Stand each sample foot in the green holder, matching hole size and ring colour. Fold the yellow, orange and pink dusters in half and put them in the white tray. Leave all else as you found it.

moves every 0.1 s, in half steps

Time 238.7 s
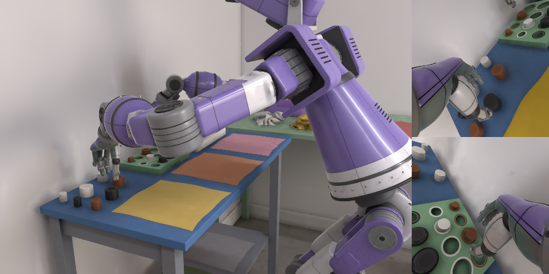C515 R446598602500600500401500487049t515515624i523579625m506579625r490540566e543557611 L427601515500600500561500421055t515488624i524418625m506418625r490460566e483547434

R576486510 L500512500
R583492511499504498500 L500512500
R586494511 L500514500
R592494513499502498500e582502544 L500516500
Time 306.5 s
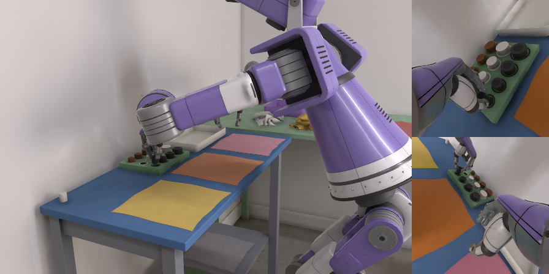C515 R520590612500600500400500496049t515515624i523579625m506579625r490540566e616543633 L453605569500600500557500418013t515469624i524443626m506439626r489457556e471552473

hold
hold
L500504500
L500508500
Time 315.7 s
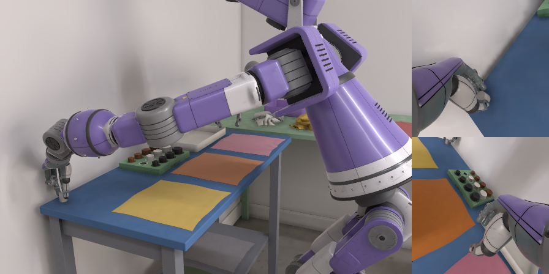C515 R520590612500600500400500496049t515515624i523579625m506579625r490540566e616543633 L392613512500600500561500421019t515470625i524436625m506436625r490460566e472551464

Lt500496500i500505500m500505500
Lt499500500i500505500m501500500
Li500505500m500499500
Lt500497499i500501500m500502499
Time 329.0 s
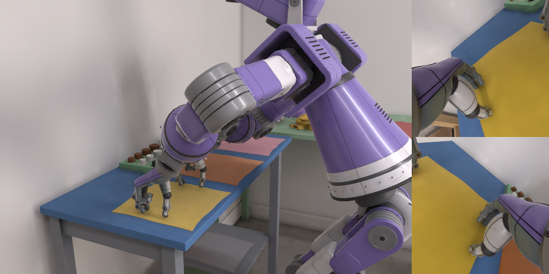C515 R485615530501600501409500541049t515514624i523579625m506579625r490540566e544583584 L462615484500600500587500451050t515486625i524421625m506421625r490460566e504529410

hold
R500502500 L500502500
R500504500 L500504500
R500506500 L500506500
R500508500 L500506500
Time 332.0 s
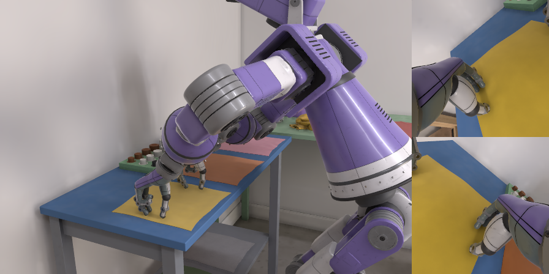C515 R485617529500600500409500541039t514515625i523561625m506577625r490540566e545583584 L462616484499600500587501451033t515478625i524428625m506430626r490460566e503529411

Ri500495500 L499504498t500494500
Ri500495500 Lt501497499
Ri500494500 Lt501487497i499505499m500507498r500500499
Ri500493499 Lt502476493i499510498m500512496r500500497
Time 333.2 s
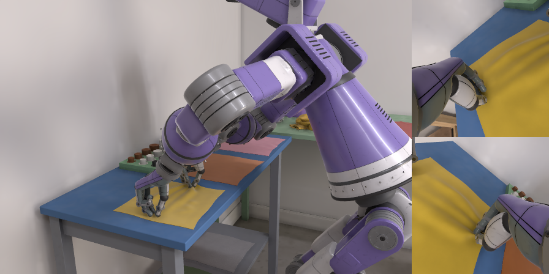C515 R485616529500600500409500541000t513539620i519548625m506559621r490540560e545583584 L462617484499600500587501451004t515461624i523440625m506443624r490460566e503529411

Rt505517494m500495499 Lt500497501i501502501m500503501
Rm500495499r500501498 Lt500496500i500504500m500504500
Rt504514495m499496500r500501498 Lt500494500i500505500m500505500
Rt504514494m499495499 Lt500493499i500506500m500505500
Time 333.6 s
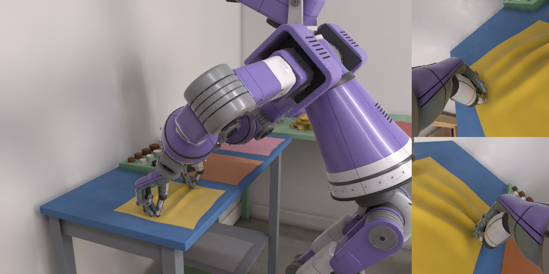C515 R485617529500600500409500541000t514543620i522544623m506557621r490541557e545583584 L462616484500600500587500451000t515460625i524443625m506447625r490460566e503529411

Rt504515494i496490495r500501499 Lt500499500i499500500m500496500
R501500502m500494498 L497502499t501511498i500493499m500487499
R501494502t505515494i496490495r500501499 L497498499t501518497i500486500m500479499
R500490500t505516493r499501499 L498492501t500527496i500483500m500481500
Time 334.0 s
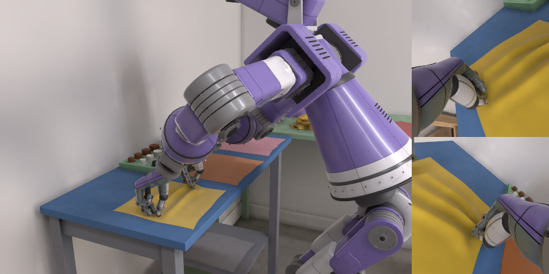C515 R485616529500600501409500541000t513544620i523543623m506556622r490542556e545583584 L462616484500600500587500451014t516467624i524439625m506437625r490460566e503529411

R500488500 L500488500t500523498i500482500m500484500
R500488500m500493497r500501500 L500488500t499517501i500482500m500486501
R500490500 L500490500t500508502i500488500
R500494500 L500494500
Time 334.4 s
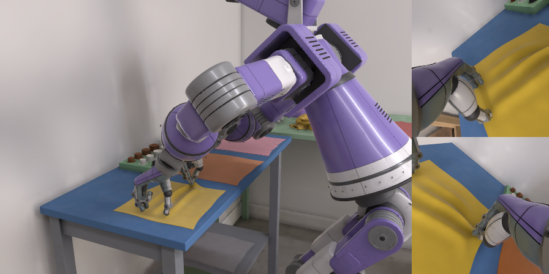C515 R485614530500600500409500541000t512546620i522543623m506554622r490543556e544583584 L462614484500600500587500451058t515491624i524417625m506417626r490460566e504528410

Lt500500501
hold
R499500498t503494504i501503501m500501503r500497510
Rt503494505i501507502 L500500500
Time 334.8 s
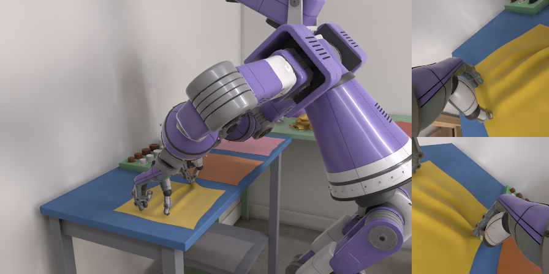C515 R485613529500600500409500541000t512544621i523546624m506555624r490541561e544582584 L462614484500600500587500451060t515491625i523416625m506416626r490460566e504528410

R500500500t503496504m500500503
R500500500t502496502i500506501m500500501
R500494500t502490501i500509500m500506500 L500494500
R500488500t501486500i501516500m500512500 L500488500
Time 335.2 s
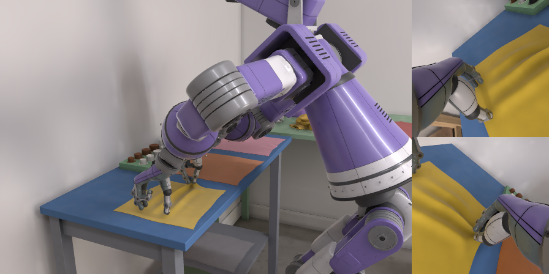C515 R485613529500600500409500541005t515537624i523555625m506559625r490540566e544582584 L462613484500600500587500451060t515491625i523416625m506416626r490460566e504528410

R500482500t501482500i500519500m500516500 L500482500
R500480500t500482500i500519500m500517500 L500480500
R500480500t500481500i500519500m500517500 L500482500
R500484500i500514500m500513500 L500484500
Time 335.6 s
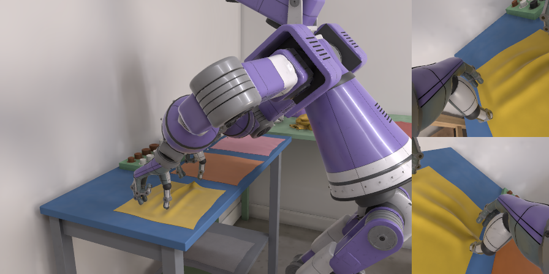C515 R485609529500600500409500541044t515517624i524576625m506577625r490540566e543581583 L462609484500600500587500451060t515491625i523416625m506416626r490460566e506526409

R500490500t500492500 L500490500
L500496500
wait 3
Rt500499500i500502500
Rt500494500i499508501m500505500r500498508
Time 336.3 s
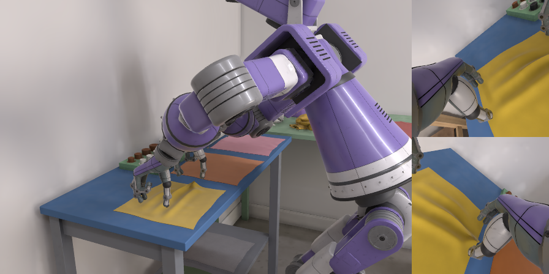C515 R485608529500600500409500541060t515509624i524584625m506585625r490540566e542581583 L462608484500600500587500451060t515491625i523416625m506416626r490460566e506525409

Rt500486501i498515501m499512501r499502529
Rt500482499i498515500m498518500r498531552
Rt500485498i498512498m498517500r498558546
Rr499558525
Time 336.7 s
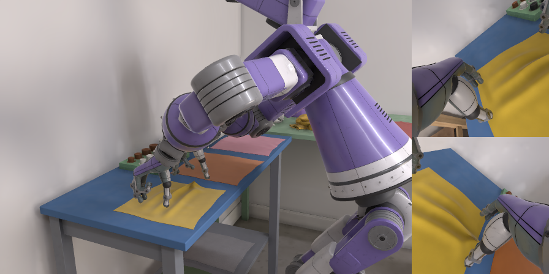C515 R485608529500600500409500541096t515492624i522602625m504602626r488566618e542581583 L462608484500600500587500451060t515491625i523416625m506416626r490460566e506525409

Rr499539504
Rr500517498
Rr500508499
Lt500501500i500498501m500499500
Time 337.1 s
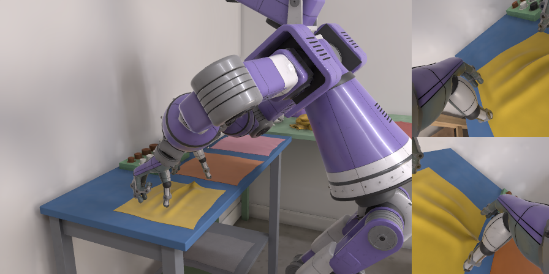C515 R485608529500600500409500541096t515488623i521605625m504607626r488606622e542581583 L462608484500600500587500451060t515491625i523416625m506416626r490460566e506525409

Lt500507500i499492501m500495500r500502508
Lt500514500i498485500m499488500r499495532
Lt500518499i498485499m498482500r497464553
Lt500515498i498487498m498483499r498436545
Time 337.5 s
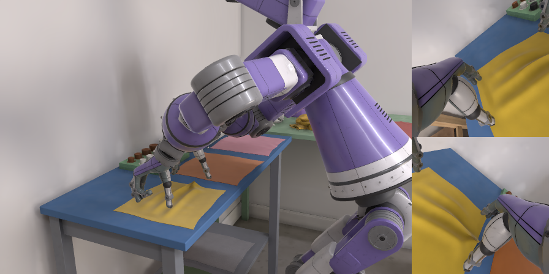C515 R485608529500600500409500541096t515488623i521605625m504607626r488607622e542581583 L462608484500600500587500451086t515504625i522401626m506404626r489455600e506525409

Lr499440522
Lr500470502
Lr500488498
hold
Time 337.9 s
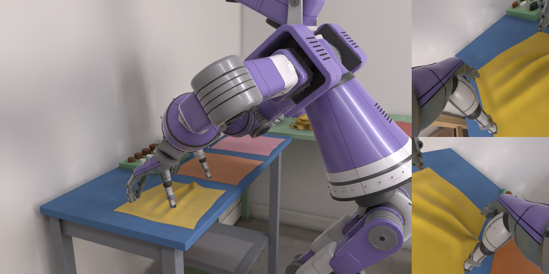C515 R485608529500600500409500541096t515488623i521605625m504607626r488607622e542581583 L462608484500600500587500451096t515512623i521394624m504394625r488397622e506525409

hold
hold
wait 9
R500502500t500510502i500494501m500494500r500494500 L501502502t500489501i500505501m500507500r500506500
R499504498t500515502i500489501m500489500r500488500 L501504502t500484501i500511501m500512500r500511500
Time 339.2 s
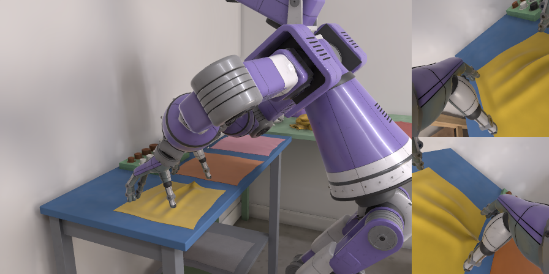C515 R485608529500600500409500541096t515490624i521603625m504605626r488606622e542581583 L462608484500600500587500451096t515510623i521396625m504395625r488395622e506525409

R498508497t500515501i500489501m500489500r500489500 L501506502t500491501i500512501m500513501r500512500
R498508497t500510500i500494499m500489500r500489500 L502508503t500494500i500506500m500506500r500510500
R498508497t500509500i500493499m500489500r500489500 L505508504i500504500m500505500r500505500
R500510496t500503499i500491499m500489499r500489500 L505510504t500495500i501500500m499500500r500503500
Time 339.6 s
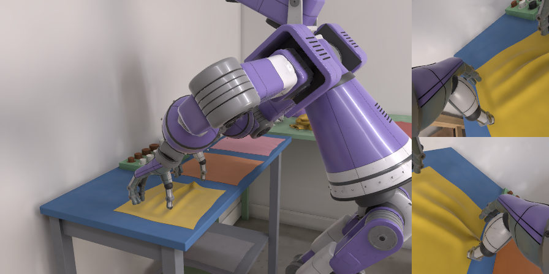C515 R485609529500600500409500541069t515506625i521590626m504590626r488590622e542581582 L463609485500600500587500451076t515498624i521407626m504407625r488408622e505526409

R500512496t500503500i500492500m500495500r500496500 L502510503t500491500i500503500m500502500
R498512497t500503500m500496500r500496500 L502512503t500499500i500499500
R498512497t500504500i500499500m500499500 L501512502t500502500i500502500m500502500
R499512498t500501500i500499500m500498500r500498500 L500512500
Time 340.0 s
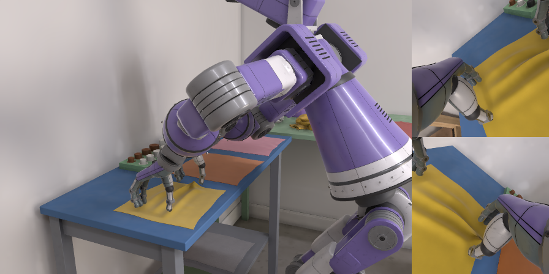C515 R485612528500600500409500541057t515511625i521583626m504584625r488583622e543582582 L463612486500600500587500451071t515494624i521408626m504409625r488409622e504528410

R500510500t500501500 L500512500
R500510500 L500512500
R500510500 L500510500
R500510500 L500508500
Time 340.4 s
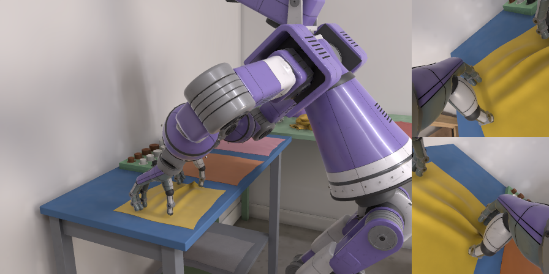C515 R485614528500600500409500541056t515511625i521582626m504583625r488583622e544583582 L463614486500600500587500451071t515496624i521410626m504410625r488409622e503529411

R500508500 L500506500
R500506500 L500506500
hold
hold
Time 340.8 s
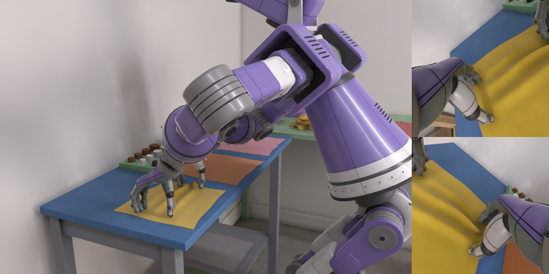C515 R485615528500600500409500541056t515511625i521582626m504583625r488583622e544583582 L463615486500600500587500451071t515496624i521410626m504410625r488409622e503529411

hold
R501502502
R501504502 L500502500
R500506500 L500506500
R500506500
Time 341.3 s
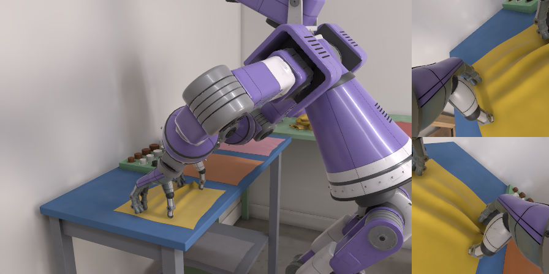C515 R485616528500600500409500541056t515511625i521582626m504583625r488583622e545584582 L463616486500600500587500451071t515496624i521410626m504410625r488409622e503530411

R500506500 L500504500
R500506500 L500506500
R500506500 L500506500
hold
R500506500 L500506500
hold
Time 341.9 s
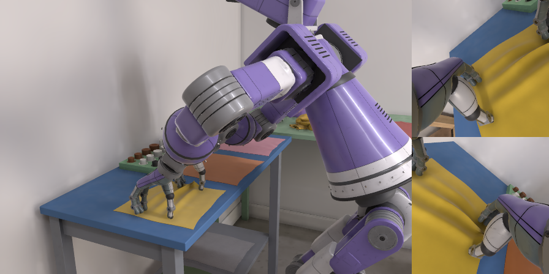C515 R485617528500600500409500541056t515511625i521582626m504583625r488583622e545584582 L463617486499600500587501451072t515497624i521410626m504410625r488409622e502530411

Lt500501500m500499501
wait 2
Rt500505500i500495500m500494500r500495500 Lt500493500i500505500m500505500r500506500
Rt500510500i500489500m500489500r500489500 Lt500488500i500510500m500511500r500511500
Rt500511500i500488500m500488500r500488500 L502504499t500487500i500511500m500512500r500512500
Rt500499500i500489500m500491500r500489500 Lt500487500i500511500m501500500r500512500
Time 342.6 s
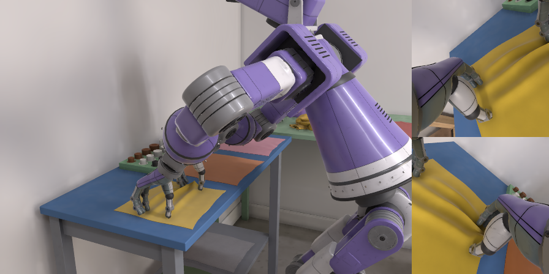C515 R485617528500600500409500541044t514514625i521571626m504575626r488572622e545584582 L463616486499600500587501451055t515488624i521420626m504417625r488421622e502530411

Rt501505499i500498499m500499499r500496500 Lt500489500i500512500m500496500r500511500
R498504501t501512498i500497499m500498499r500497500 Lt500490500i500505500r500505500
R500504500t501514498i500497498m500498499 Lt501490500i500503499r500504500
Lt501498500i500504499m500505500r500498500
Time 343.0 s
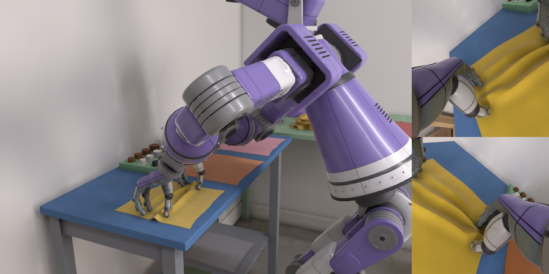C515 R485617528500600500409500541034t515521624i521568625m504573625r488568622e545584582 L463616486499600500587501451049t514482625i521424626m504412625r488428622e503530411

R500504500t501508499i500496500m500497500r500498500 Lt501494499i500506499m500507500
Ri500497500m500496500r500497500 Lt501492498i500506499m500508499
R500506500t500504500 Li500505499r499500500
Rt500504500i500497500m500495500r500497500 Lt501493499i500504500m500507500r500502500
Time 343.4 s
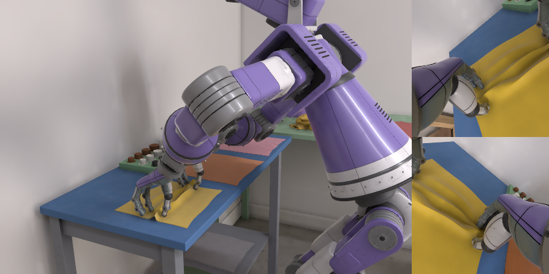C515 R484617528500600501409499541025t516528623i521563624m504572625r488565622e545584582 L463617486499600500587501451037t515476623i521431624m504417624r487427622e502530411

Li500503500
Rt500504499i500497500m500494500r500498500 Lt500496500i500503500m500505500r500503500
Rt500505499i500497499m500493499r500497500 Lt500496500i500503500m500506500r500503500
Li500503500m500507500r500503500
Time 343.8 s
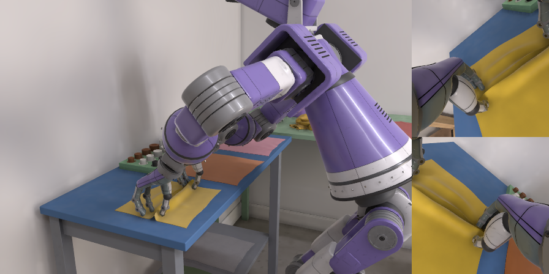C515 R484617528499600501409499541018t516532622i521560624m503570625r488562622e545584582 L463617486499600500587501451029t516471623i521435624m504419625r488430622e502530411

R504504500i500498500 L502506499t500497500i500503500r500503500
R504504500 Lt500497499i500503499m500508499r500503500
Rt500501500m501495500r500499500 Lt500497499r500503500
R502506499t500499500r500498500 Li500502500
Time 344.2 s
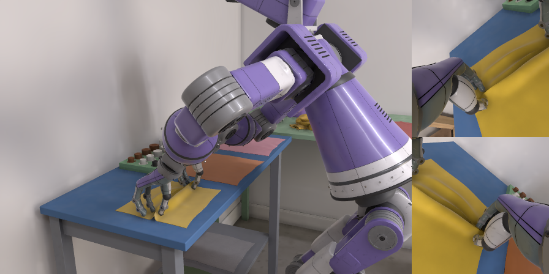C515 R484617528499600501409499541014t516534622i521558624m504567625r488560622e545584582 L463617486499600500587501451022t516467622i521438624m504422625r488434622e502530411

Rt500498501i500501500 Lm500506500
Rt499497501i500501501m500497500
Rt499496501i500502501 Li500501500r500501500
Rr500499500 Lt500500501
R503504498 Lt500502501i500499500
Rt500497501 Lt500503501r500501500
Rt500497501m500497500 Lt500503501i500499501
Lt499503501i500499501r500501500
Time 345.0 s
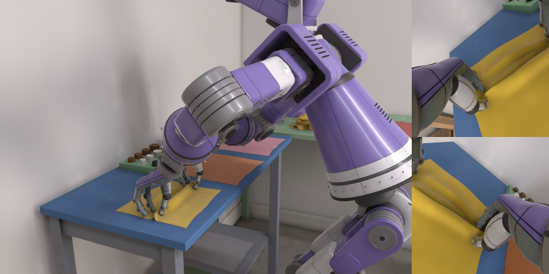C515 R484617528499600501409499541018t515530624i520560625m504567625r488558622e545584582 L463617486499600500587501451024t516469623i521438625m503423625r488436622e502530411

Lt499503501
Lr500501500
Li500499500
Rt500502500i500498500m500496500 Lt500499500i500501500m501505500
Rt500506499i500496499m500495499 Lt500495498i500503499m501506499
Rt501508498i500495499m500494499r500499500 Lt500493498i500504499m501507499
Rt501508498i500496499r500498500 L505504497m500507499
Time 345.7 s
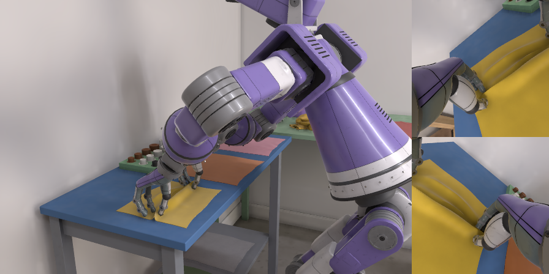C515 R484617528499600501409499541012t515535623i520557624m504566625r488558622e545584582 L463617486499600500587501451018t516466622i521441624m504425625r488437622e502530411

Ri500497499m500494499 L503504498
R503504498 Li500502500m500505500r500501500
Rr500499500 Lt500499500r500502500
Rt500502500i500498500m500496499 Lt500499500m500504500
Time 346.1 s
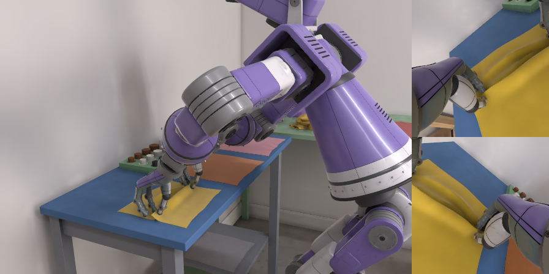C515 R484617528500600501409499541005t516538622i521555624m504562625r488556622e545584582 L463617486499600500587501451012t516463622i521443624m504428625r488438622e502530411

R502504499r500499500 L503506498t500498500i500502500m500505500r500502500
Rt500503499r500499500
Ri500497499m501496499r500498500 L503504498m500505499
Lt500498499i500502499m500506499r500502500
R502504499
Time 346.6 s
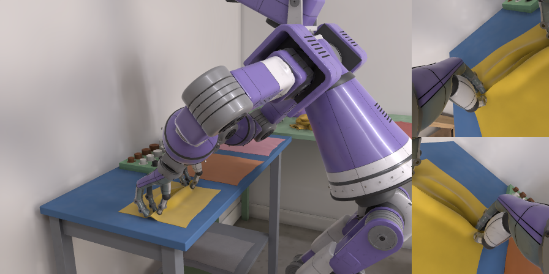C515 R484617528500600501409499541004t516539622i521554624m504561624r488554622e545584582 L463617486499600500587501451008t516461622i521445624m504431625r488441622e502530411

Lt500498500
hold
R502506499
Lt500498500i500502500
Rm500497500 L501506497m500503500r500501500
Lt500498499
Lt500497499i500503499m500504500
Lr500501500
Rt500506498i500496498m500496499 L502504499t501494498i499504499m500505499
R503504498t500507498i500495498 Lt501493498i499505499
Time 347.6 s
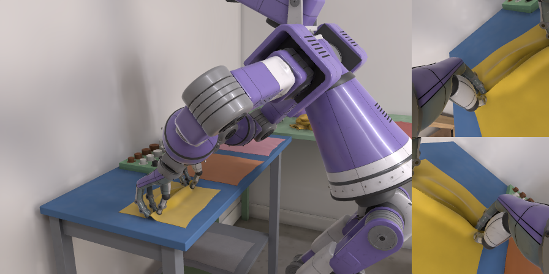C515 R484617528499600501409499541003t516539622i521554624m504560624r488554622e545584582 L463617486499600500587501451006t516461622i521446624m504433625r488443622e502530411

Ri500495499
R502502499 L502502499t501493498i500505498m500504499r500501500
Rm500496499r499499500 L501500497
R502500499t500508498i499494498m500496499 Lt501492498m500503500r500501500
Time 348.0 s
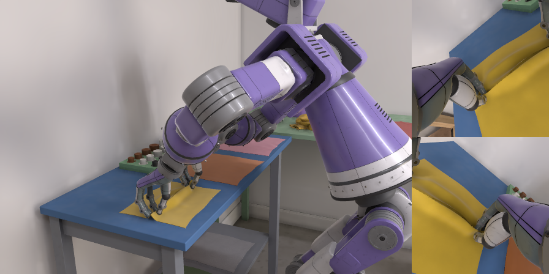C515 R484617528500600501409500541002t516539622i521554625m504558624r488553622e545584582 L463617486500600500587500451004t516460622i521446624m504436624r488444622e503530411

Rm500496499r500498500 L500500500
Li499506498m500502500r500501500
R500498500i500493498 L500498500i499507498m501503499r500502500
R500496500t500509497m500496499 L500496500t501492497
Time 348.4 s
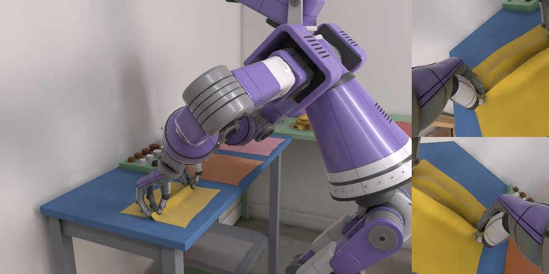C515 R485617528500600500409500541001t516539623i521554625m504557624r488552622e545584582 L463616486500600500587500451002t516459623i520445625m504438624r488445622e503530411

R500494500i500492497r500499500 L498494501t501492497i500508497
R500494500 L498494501m500502500
R500492500t500510497i499492497r500499500 L500494500
R500492500 L502492499
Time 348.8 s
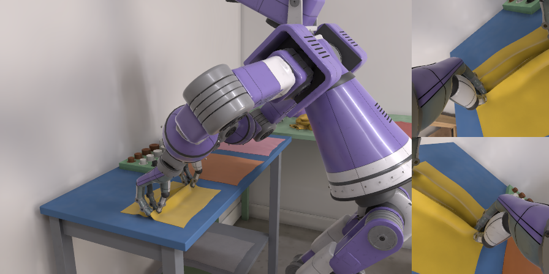C515 R485615528500600500409500541001t516539623i521554625m504556625r488551622e545584582 L463615486500600500587500451001t516459623i521446625m504441624r488446622e503529411

R500492500m500497499 L500490500t500491497r500501500
R500490500m500496499r500499500 L500490500
R500488500i500491497 L500490500
R500486500t500510496 L500488500i499509498
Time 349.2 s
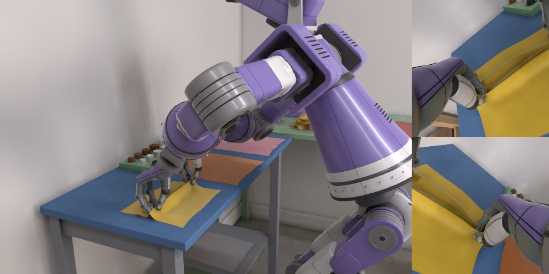C515 R485613528500600500409500541001t516539623i521554625m504556625r488550622e544583581 L463613486500600500587500451000t516459623i521445625m504441624r488447622e504528410

R500486500t500511496 L500486500i499509497
R500486500i499491497r500499500 L500486500t501491497r500501500
R500486500 L500486500t501490497m500501500
R500488500m501496498 L500488500i500509497
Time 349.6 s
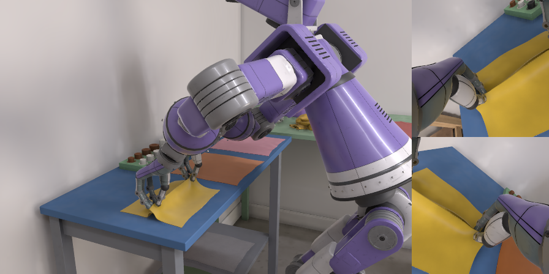C515 R485610528500600500409500541001t516539623i521553626m504555625r488549622e543583581 L463610486500600500587500451000t515458623i521446625m504441624r488447622e505527410

R500492500 L500492500
Li499510497m500501500r500501500
Lt501490496i499511496
R500500500 Lm500501500
Lr500501500
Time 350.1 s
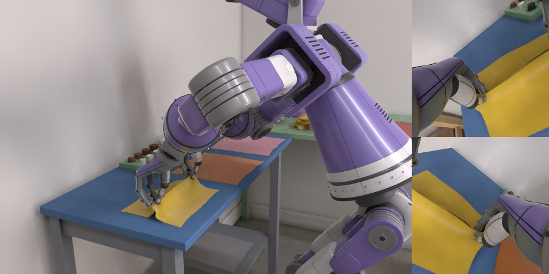C515 R485609528500600500409500541001t516538623i521553626m504555625r488549622e543582581 L463609486500600500587500451000t515458623i522446626m504443624r488448622e505526409

hold
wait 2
R498494501 L498494501
R498488504 L497488502
R496482505 L496482505
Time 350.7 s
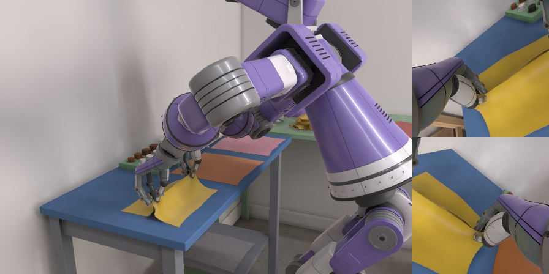C515 R484607528500600500409500541001t516538623i521553626m504555625r488549622e542582581 L463607486500600500587500451000t515458623i522446626m504443624r488449622e505526409

R494480506 L495480508
R494478506 L493478509
R495476510 L492476510
R492474514e488484512 L494474513
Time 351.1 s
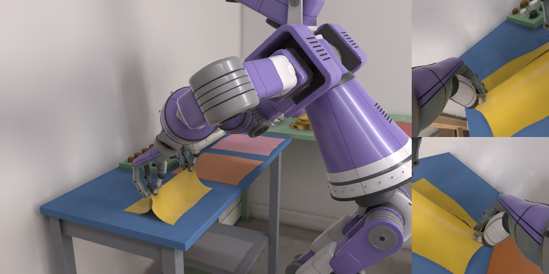C515 R483602530500600500409500541001t516538623i521553626m504555625r488549622e541580582 L461602488500600500587500451000t515458623i522446626m504443624r488449622e505525409

R491472517 L493472516
R491474520 L491474520
R490472522 L490474522
R492474521 L490476522
